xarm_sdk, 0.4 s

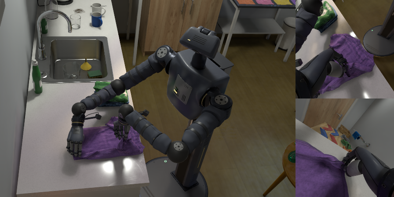R 677 -57 38, 19 31 -93, 48 80 36, 0, tips 16 43 122, 21 58 126, 5 56 125, -12 51 121, -28 53 109. L 441 -5 85, 11 34 -94, 30 89 35, 0, tips 16 -45 122, 21 -58 125, 5 -55 124, -13 -52 122, -27 -54 110. Base. Camera 1119 978 1434, -47 -58 -66, -83 54 11
right.set_servo_cartesian([677.4, -56.7, 38.4, 158.7, -0.1, 148.9])
right.set_gripper_position(0)
right.move_thumb(16.3, 42.8, 121.9)
right.move_index(20.9, 58.3, 125.7)
right.move_middle(4.5, 56.5, 125.1)
right.move_ring(-12.4, 51.3, 121.4)
right.move_little(-28.0, 53.2, 109.2)
left.set_servo_cartesian([441.4, -5.4, 85.0, 159.3, -0.2, 161.6])
left.set_gripper_position(0)
left.move_thumb(16.2, -44.8, 121.6)
left.move_index(21.1, -57.9, 125.3)
left.move_middle(4.6, -54.7, 124.3)
left.move_ring(-12.7, -51.7, 121.7)
left.move_little(-27.3, -53.8, 109.6)
base.move(0.0, 0.0, 0.0)

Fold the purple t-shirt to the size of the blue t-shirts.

right.set_servo_cartesian([674.8, -63.5, 35.8, 153.6, 0.1, 148.9])
right.set_gripper_position(5)
right.move_thumb(17.3, 58.3, 115.1)
right.move_index(20.1, 44.2, 120.3)
right.move_middle(4.2, 51.0, 122.6)
right.move_ring(-12.4, 51.2, 121.4)
left.set_servo_cartesian([431.3, -31.5, 61.2, 153.7, -0.5, 161.7])
left.move_thumb(17.0, -57.9, 115.4)
left.move_index(20.2, -45.0, 120.3)
left.move_middle(4.8, -50.1, 122.1)
left.move_ring(-12.7, -51.6, 121.8)
left.move_little(-27.2, -54.7, 109.6)
